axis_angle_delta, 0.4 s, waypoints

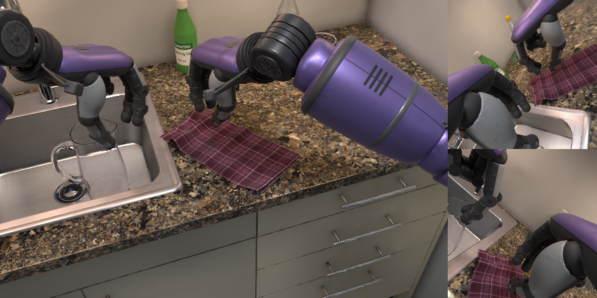R 932 82 88, 22 10 -97, 93 28 24, 28, tips 27 55 218, 42 109 219, 11 109 219, -17 70 115, -37 68 104. L 880 287 122, 5 -4 -100, -77 64 -7, 54, tips 27 -42 217, 41 -122 219, 11 -122 219, -17 -70 115, -38 -68 104. Camera 113 202 713, 73 -13 -67, -21 -98 -4

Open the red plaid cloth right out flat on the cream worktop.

right position: -3.0 -3.4 0.0; rotation: -0.09 0.27 -0.96 16.8; gripper: 3.0; thumb: 0.0 -0.1 0.0; index: 0.0 0.0 0.0; middle: 0.0 0.1 0.0; ring: 0.0 0.0 0.1; little: 0.1 0.0 0.1
left position: 1.1 -1.6 0.0; rotation: 0.06 0.01 -1.00 2.7; gripper: 5.4; thumb: 0.0 -0.1 0.0; ring: 0.0 0.0 0.0; little: 0.0 0.0 0.0
